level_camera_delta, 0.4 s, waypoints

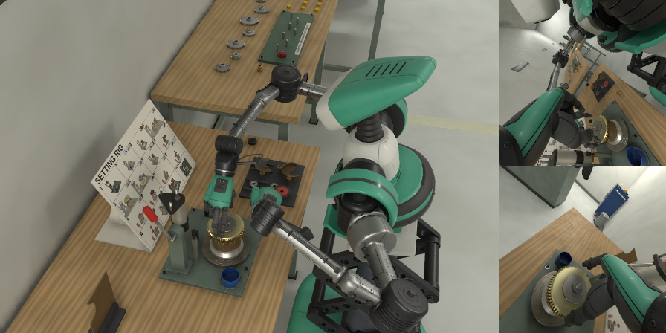R -63 1171 1061, 0 100 0, -26 0 -97, 96, tips 15 -12 123, 24 104 125, 6 106 125, -10 40 66, -21 39 60. L 39 1029 943, -27 91 31, -32 22 -92, 22, tips 15 -21 124, 15 -72 125, 6 -43 74, -10 -40 66, -21 -39 60. Base. Camera 1321, 1 67 74, 100 -1 0

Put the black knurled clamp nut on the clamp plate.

R512454572500499500469t500523502i500485501m500481501r500500500l500500500 L500500500500500500499t500500500i500500500m500500500r500500500l500500500 B500500500
